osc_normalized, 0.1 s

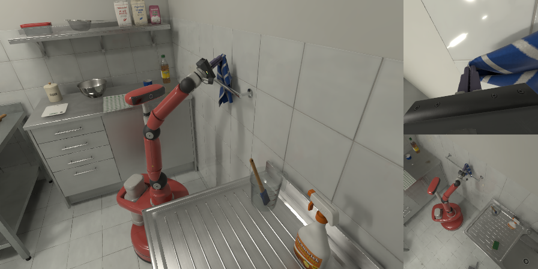R 404 254 1368, 51 72 46, 27 37 -89, 2. Camera 822 -875 1641, -37 77 -52, 91 41 -5

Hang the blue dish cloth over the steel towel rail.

[-0.062, -0.089, -0.078, -0.078, 0.058, 0.014, 0.99]
